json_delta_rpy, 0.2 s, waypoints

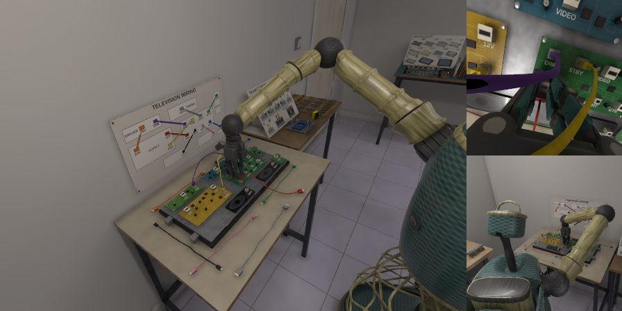R 775 -254 76, -1 0 -100, -43 -90 0, 18. Base. Camera 584 549 718, 20 -81 -55, -98 -20 -7

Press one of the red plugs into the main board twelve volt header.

{"arm": {"position": {"x": 1.8, "y": -0.7, "z": -0.3}, "rotation": {"roll": -0.1, "pitch": -0.4, "yaw": 0.0}, "grip": 0.13}}
